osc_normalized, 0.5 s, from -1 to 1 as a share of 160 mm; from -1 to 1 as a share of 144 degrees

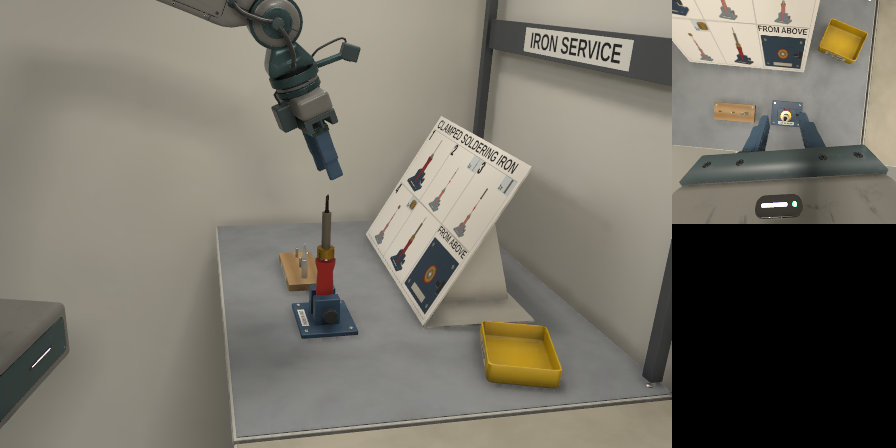R 547 316 259, 34 17 -93, 43 -90 -1, 42. Camera 630 -630 504, -7 94 -33, 100 8 3

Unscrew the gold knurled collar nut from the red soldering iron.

[0.002, 0.003, -0.029, 0.000, 0.000, 0.000, 0.24]
